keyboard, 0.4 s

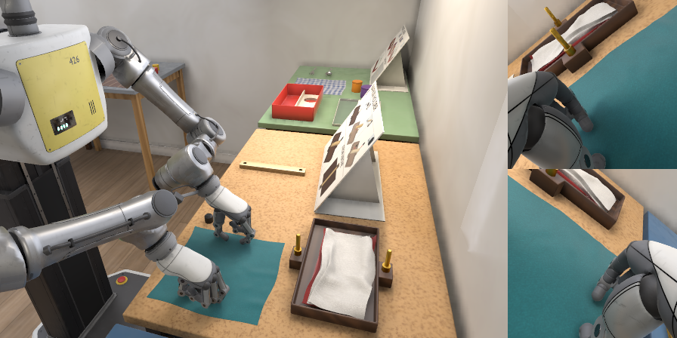R -127 624 529, 1 100 0, 95 -1 -30, 17, tips 16 28 122, 17 74 123, 7 47 80, -11 43 71. L -69 624 711, 1 100 -1, -95 1 31, 16, tips 16 -28 122, 18 -74 123, 7 -47 80, -11 -43 72. Base. Camera 627, -1 50 87, 100 3 0

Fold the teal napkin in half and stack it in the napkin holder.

R> x14 thumb 0 8 -4 index 2 -8 -4 middle 1 0 -3 ring 0 1 -2 L> x13 thumb 0 -9 -3 index 1 7 -3 middle 0 0 -3 ring 0 0 -2
